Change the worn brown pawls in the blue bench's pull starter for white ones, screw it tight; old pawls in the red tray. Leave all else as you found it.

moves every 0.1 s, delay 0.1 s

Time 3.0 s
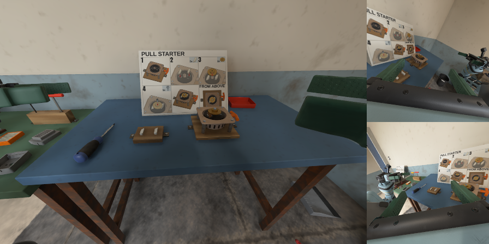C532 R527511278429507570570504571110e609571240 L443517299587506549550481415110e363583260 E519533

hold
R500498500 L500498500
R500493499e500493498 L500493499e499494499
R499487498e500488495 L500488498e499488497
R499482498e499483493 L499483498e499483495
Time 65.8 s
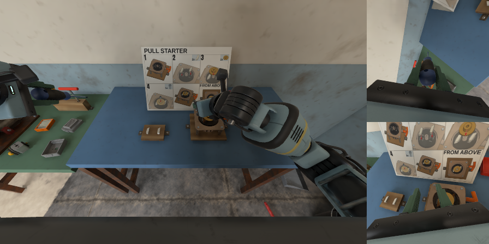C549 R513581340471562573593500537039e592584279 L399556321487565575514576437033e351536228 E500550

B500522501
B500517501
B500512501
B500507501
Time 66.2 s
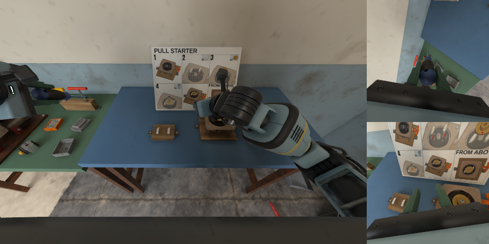C549 R513581340471562573593500537039e593584279 L399556321487565575514576437033e351536228 E500550

hold
hold
hold
hold
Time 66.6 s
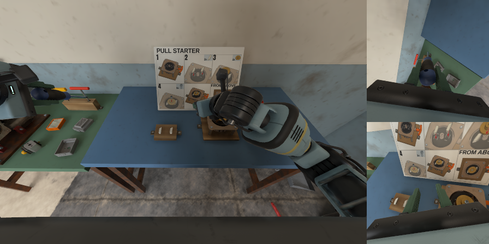C549 R513581340471562573593500537039e592584279 L399556321487565575514576437033e351536228 E500550

hold
hold
hold
R506502500
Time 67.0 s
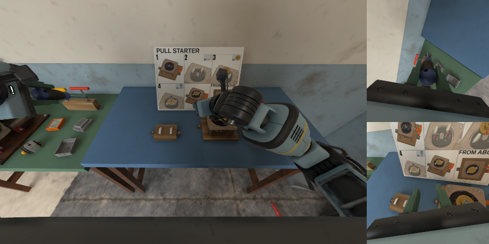C549 R513581340471562573593500537039e592584279 L399556321487565575514576437033e351536228 E500550

R515505500500499500500
R530507500499498500500
R542509500498496499500
R547512500498495499500
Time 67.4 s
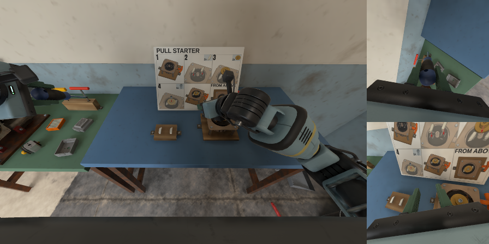C549 R519582340470562573593500538039e599584275 L399556321487565575514576437033e351536228 E500550

R545514500498496499500
R531514499498497500500
R517512500
R507508500
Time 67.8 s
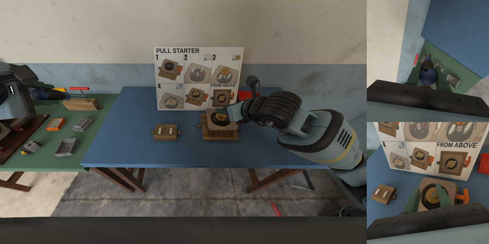C549 R537588340467564569590500543039e614582263 L399556321487565575514576437033e351536228 E500550

hold
hold
hold
R499503502
R498507503
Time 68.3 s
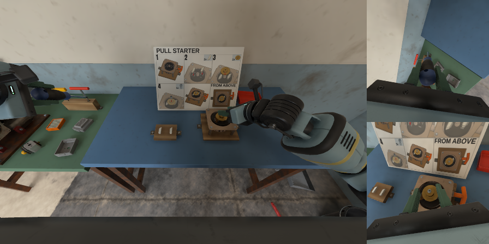C549 R539590340466564569590500544039e616582261 L399556321487565575514576437033e351536228 E500550

R498510504
R498512504
R499511503
R499509502
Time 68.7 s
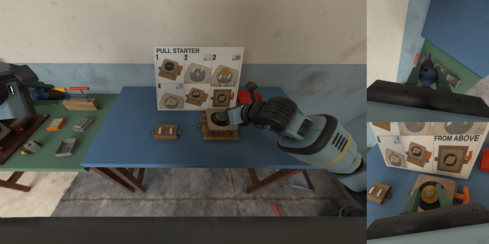C549 R538593342466564569590500544039e615584261 L399556321487565575514576437033e351536228 E500550

R499506502
R500504501
R500502501
hold
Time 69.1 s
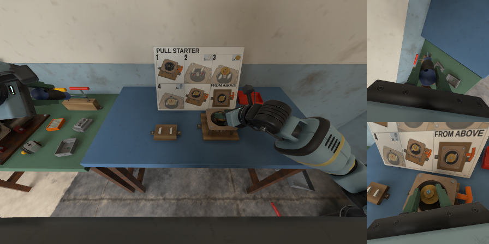C549 R537596342466564569590500544039e614585260 L399556321487565575514576437033e351536228 E500550

hold
R500499500500500500494
hold
R500500500500500500494
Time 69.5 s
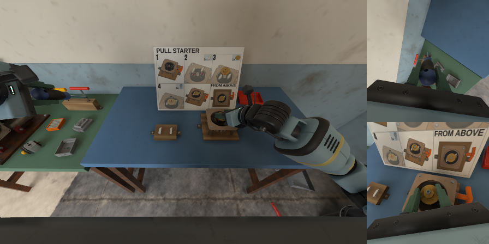C549 R537597343467564569590500544033e614585261 L399556321487565575514576437033e351536228 E500550

hold
R500500500500500500494
hold
R500500499500500500494
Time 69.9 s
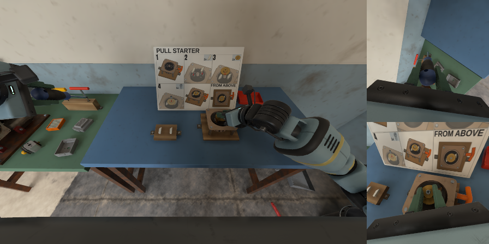C549 R537597343467564569590500544023e614585261 L399556321487565575514576437033e351536228 E500550

hold
R500500500
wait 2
R500498500
R500495500
R501487500
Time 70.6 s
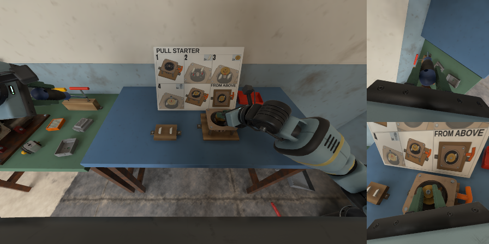C549 R537596342467565569590500544023e614585261 L399556321487565575514576437033e351536228 E500550

R506480500e505488504
R521475499500502499500e515481498
R538475497500505499500
R553484496499509500500
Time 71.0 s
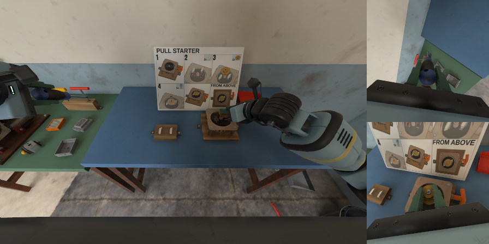C549 R541589342468565569591500543023e617580261 L399556321487565575514576437033e351536228 E500550

R561496496499512500500
R563509496499514500500
R561518496500515500500
R555529497500514500500e520485465
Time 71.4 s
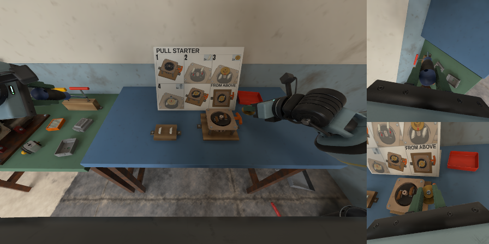C549 R566586340479565573596500527023e629572248 L399556321487565575514576437033e351536228 E500550

R547537497501513500500
R534541497501510500500
R521540498501507499500
R510533499
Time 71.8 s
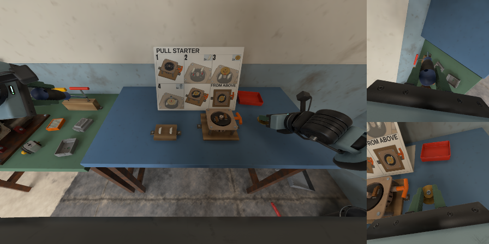C549 R586601339493565576600501509023e635569236 L399556321487565575514576437033e351536228 E500550

R503525499500502500500
R501518499
R500513500
R499507500
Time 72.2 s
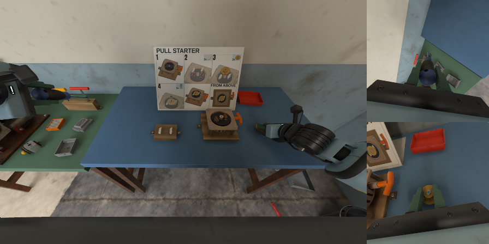C549 R588612339496564576600500505023e634573234 L399556321487565575514576437033e351536228 E500550

R499504500
hold
hold
R500502500500500500517
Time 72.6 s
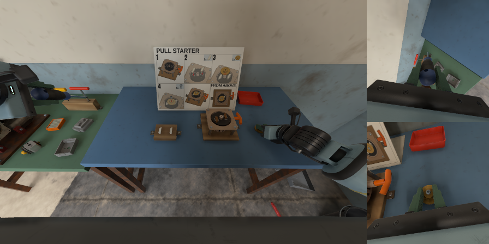C549 R588614339496564577600500505023e634574234 L399556321487565575514576437033e351536229 E500550

hold
R500501500
hold
hold
hold
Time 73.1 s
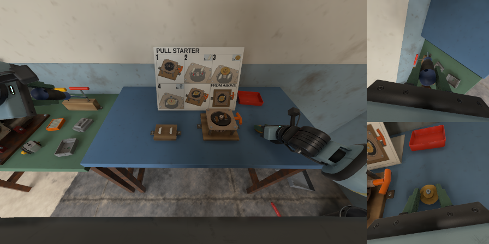C549 R588615339496564577600500505040e634574233 L399556321487565575514576437033e351536228 E500550

R500498500
R500495500
R500488500
R501480501500500500497
R501467504e504485506
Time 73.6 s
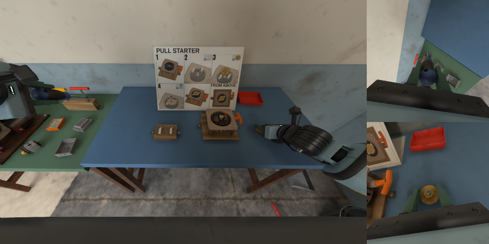C549 R588612339496564577600500505040e634573234 L399556321487565575514576437033e351536228 E500550

R498457508499500500494e502486512
R483457511498501500500e492502525
R464465512498502500494e480517538
R449476511498502500500e470524547
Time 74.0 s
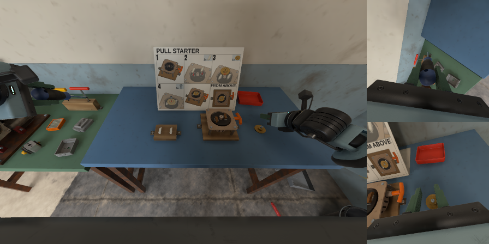C549 R586596342497565576600500504031e634570239 L399556321487565575514576437033e351536229 E500550

R444485509499502500494e462524549
R441493506499502500500e459522546
R442497505499502500500e457517543
R449504504499502500500
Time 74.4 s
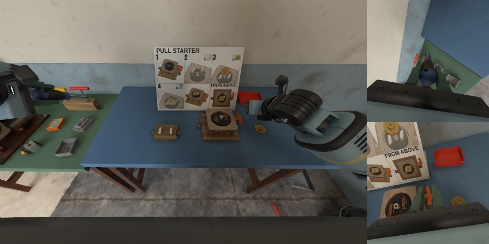C549 R563589346499567574600500502019e619580259 L399556321487565575514576437033e351536228 E500550

R457509503
R473512501499501500500
R487511500500500500497
R496507500500500500500
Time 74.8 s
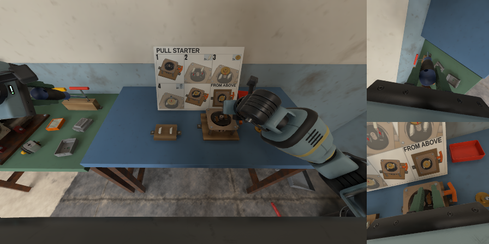C549 R545592347501568573600500499019e605585270 L399556320487565575514576437033e351536228 E500550

R499503500
hold
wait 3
R501501500
R501502500
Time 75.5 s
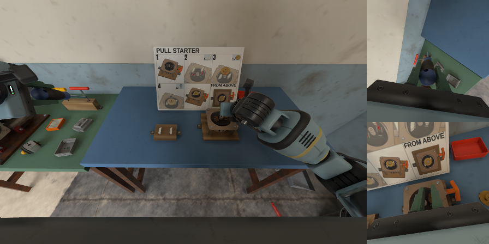C549 R543594347501568573600500499016e604586270 L399555321487565575514576437033e351536228 E500550

R501504500
R501506500
R501507500
R501508500
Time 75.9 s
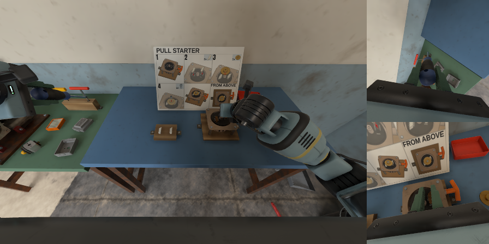C549 R544595347501568573600500499016e604587269 L399556321487565575514576437033e351536228 E500550

R500508500
R500507500
R500505500
R500503500
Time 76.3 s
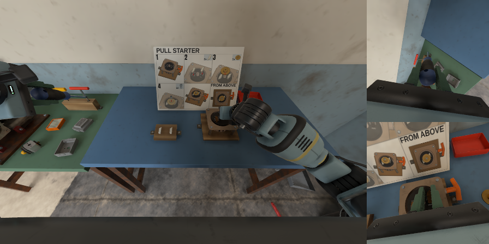C549 R544599347501568573600500499016e604588268 L399556320487565575514576437033e351536228 E500550

hold
hold
R500500500500500500484
hold
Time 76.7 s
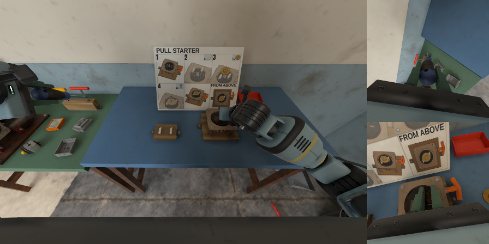C549 R544599347501568573600500499016e604588268 L399556321487565575514576437033e351536228 E500550

hold
hold
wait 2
R500498500
R500496500
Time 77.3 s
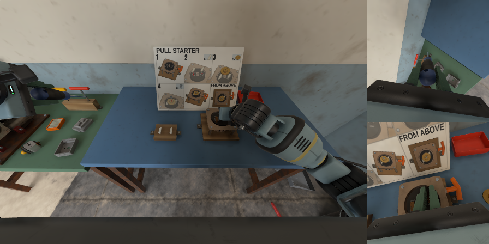C549 R544599347501568573600500499009e604588268 L399556321487565575514576437033e351536228 E500550

R501490501
R505484503
R516479510501499500500
R528479518501498500500
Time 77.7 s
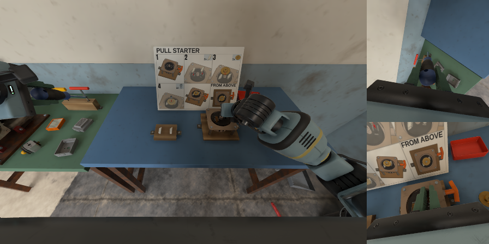C549 R546594348500568573600500499009e605586269 L399556321487565575514576437033e351536228 E500550

R538484527502496501500
R542489534504495501500
R542496540506494501500
R540500543506493501500
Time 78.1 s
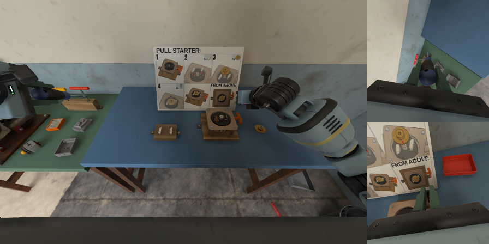C549 R562588361496565576600501505009e612580267 L399555321487565575514576437033e351536228 E500550

R538504545506493500500
R534506547506494500500
R531510548506494500500
R529515547506495500500
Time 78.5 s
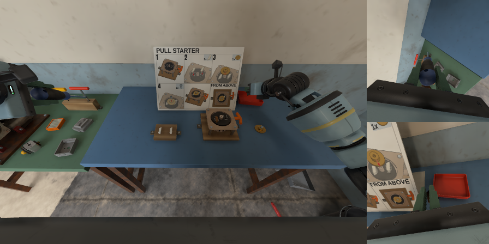C549 R578589380487558580599501515009e614577267 L399555320487565575514576437033e351536228 E500550

R523520540505496500500
R516523531
R508521518501499500500
R502516507
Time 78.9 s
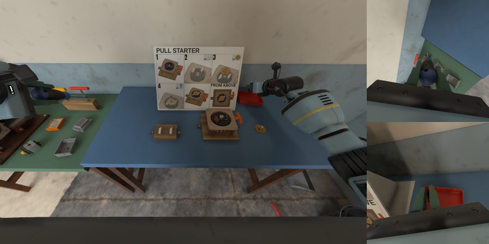C549 R587597396483554583598500520009e607576274 L399555320487565575514576437033e351536228 E500550

R500510501
hold
hold
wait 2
R499508500
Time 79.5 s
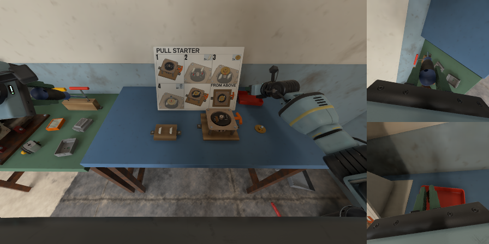C549 R587601397483554583598500520009e605577275 L399556321487565575514576437033e351536228 E500550

R498515499
R499517499
R500515500
R500513500
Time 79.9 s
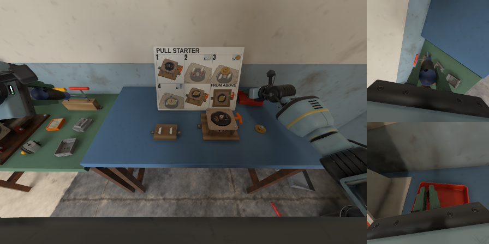C549 R587606397483554583598500520009e604579275 L399556320487565575514576437033e351536228 E500550

R500511500
R500507500
R499505500
hold
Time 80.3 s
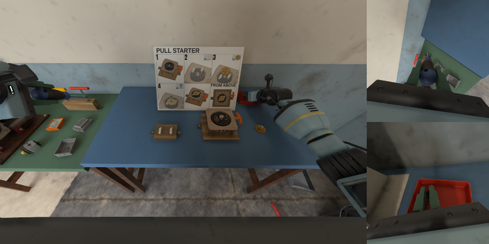C549 R587610397483553583598500520009e603580275 L399555321487565575514576437033e351536228 E500550

hold
hold
R500503500500500500515
hold
R500501500
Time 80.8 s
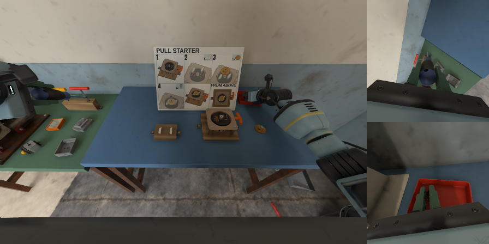C549 R587611397483554583598500520015e603581274 L399556321487565575514576437033e351536228 E500550

hold
hold
hold
R500498500
R500494500
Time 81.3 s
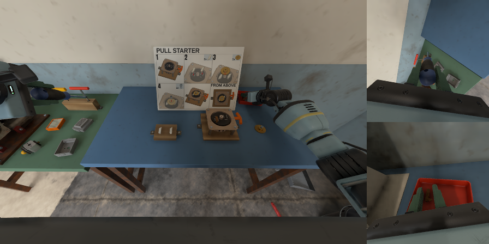C549 R587611397483553583598500520024e603581274 L399555321487565575514576437033e351536228 E500550

R500486500
R498480496
R492476482499500500500
R485475467498501500500e525498479
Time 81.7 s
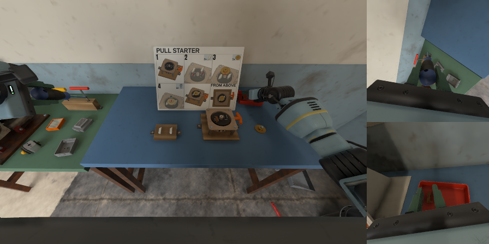C549 R586606396483553583598500520024e605579274 L399555321487565575514576437033e351536228 E500550

R479478455498502500500
R475481449497503500497
R472484447495504500500
R471485447495505500500
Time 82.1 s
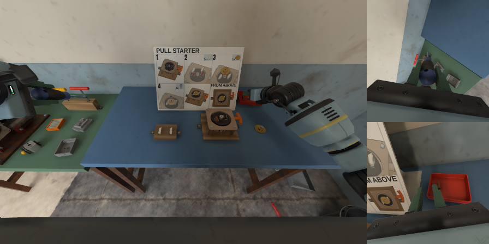C549 R578596378486556582599500517020e615580264 L399556321487565575514576437033e351536228 E500550

R469487448495506500500
R466488449494506500497
R462489452494505500500
R458490454495505499500e486505513
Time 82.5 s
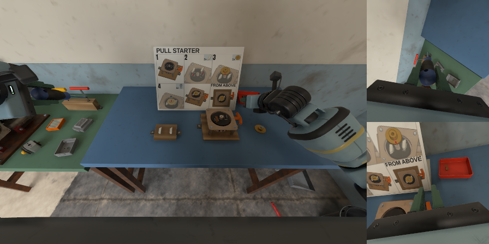C549 R565590356492562578600501509018e618581259 L399556321487565575514576437033e351536228 E500550

R454492460496505499500e475507522
R449495467496505500500e467505530
R451505481496504500500e470496532
R458514494e477487528
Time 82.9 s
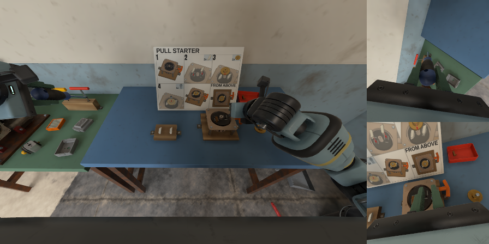C549 R546587339498566575600501502018e609584267 L399556321487565575514576437033e351536229 E500550

R474519500499501499500e489488517
R489517501e497495506
R497510501
hold
